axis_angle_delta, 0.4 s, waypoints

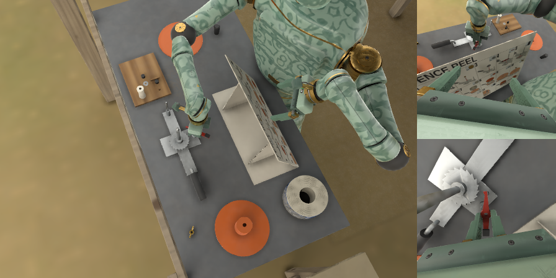R 548 -54 54, 1 0 -100, -85 -53 -1, 20. L 363 130 300, 32 -56 -77, -86 -50 1, 110. Base. Camera 897 310 1276, -27 -24 -93, -70 71 2

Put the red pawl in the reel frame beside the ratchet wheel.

right position: 0.9 -0.4 -0.4; rotation: 0.11 -0.90 0.43 0.1; gripper: 0.0
left position: 0.0 0.0 0.0
base: 0.0 0.0 0.0
